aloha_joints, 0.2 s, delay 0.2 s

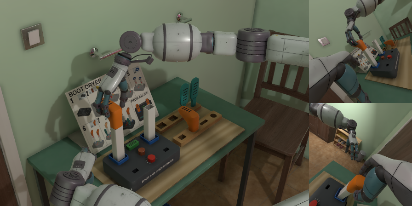R joints 91 15 -76 44 103 -66 -49, 905 -2 326, -1 2 -100, 32 95 1, 60, tips 21 18 153, 29 98 154, 6 98 155. L joints 59 29 -27 54 96 -69 -72, 867 247 212, 18 -38 -91, -38 82 -42, 119, tips 22 14 152, 30 -130 154, 6 -130 154. Torso joints 553. Base. Camera 271 1013 1183, 34 -74 -58, -91 -42 0
[1.038, 0.508, -0.471, 0.950, 1.677, -1.207, -1.249, 1.00, 0.022, 0.014, 0.152, 0.030, -0.130, 0.154, 0.006, -0.130, 0.154, 1.596, 0.257, -1.323, 0.771, 1.804, -1.147, -0.851, 0.50, 0.021, 0.018, 0.153, 0.029, 0.098, 0.154, 0.006, 0.098, 0.155, 0.553, 0.000, 0.000, 0.000]

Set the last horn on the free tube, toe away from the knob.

[1.037, 0.508, -0.472, 0.951, 1.677, -1.206, -1.248, 1.00, 0.022, 0.014, 0.152, 0.030, -0.130, 0.154, 0.006, -0.130, 0.154, 1.636, 0.299, -1.310, 0.836, 1.804, -1.188, -0.802, 0.50, 0.021, 0.018, 0.153, 0.029, 0.098, 0.154, 0.006, 0.098, 0.155, 0.554, 0.000, 0.000, 0.000]
